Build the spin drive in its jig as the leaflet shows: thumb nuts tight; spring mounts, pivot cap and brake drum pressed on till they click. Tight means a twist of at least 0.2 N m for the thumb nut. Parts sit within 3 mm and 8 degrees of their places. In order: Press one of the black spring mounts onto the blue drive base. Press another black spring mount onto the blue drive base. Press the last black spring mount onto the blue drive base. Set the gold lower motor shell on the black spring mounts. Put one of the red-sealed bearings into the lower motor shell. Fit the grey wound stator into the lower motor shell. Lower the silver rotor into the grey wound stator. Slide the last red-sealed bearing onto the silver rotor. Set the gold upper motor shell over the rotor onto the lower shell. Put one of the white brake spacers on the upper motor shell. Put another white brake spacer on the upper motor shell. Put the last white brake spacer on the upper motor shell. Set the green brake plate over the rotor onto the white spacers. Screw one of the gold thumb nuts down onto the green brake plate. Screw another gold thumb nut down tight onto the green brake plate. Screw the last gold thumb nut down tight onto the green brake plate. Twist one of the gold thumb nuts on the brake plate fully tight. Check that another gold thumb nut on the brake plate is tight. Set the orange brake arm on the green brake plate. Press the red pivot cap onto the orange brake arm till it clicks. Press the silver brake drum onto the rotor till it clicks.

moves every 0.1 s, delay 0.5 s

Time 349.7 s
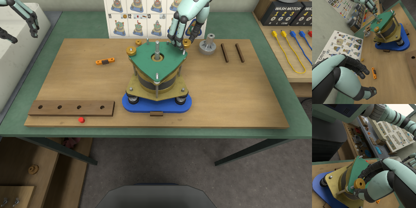C560 R519558325500600500414501448019t512524604i520555605m505554605e592532295 L427553326500600500417500444029t513482604i520441605m505440605e375518249 E500546

R501505498
hold
R501500499
hold
hold
R501501499
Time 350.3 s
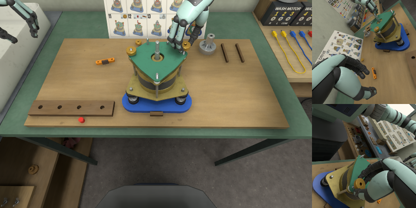C560 R519560325500600500414501448019t512524604i520555605m505554605e592534295 L427553326500600500417500444029t513482604i520441605m505440605e375518249 E500546

R501503499
R501503499
R501503498500502500500
R501502498500512500500
R501499497500524501500e519498490
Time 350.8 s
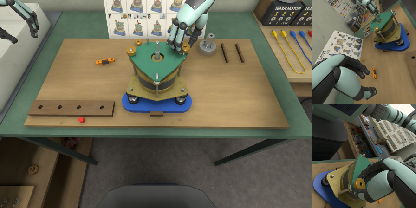C560 R519561325500600500414501448019t512524604i520555605m505554605e592534295 L427553326500600500417500444029t513482604i520441605m505440605e375518249 E500546

R502499497500538501500t502517495i499491498m500492497
R501499498500550500500t504519494i499491497
R501499498500555500500t505521493i498490497m499490496
R501499498500556501500
R501499498500556501500t506521493
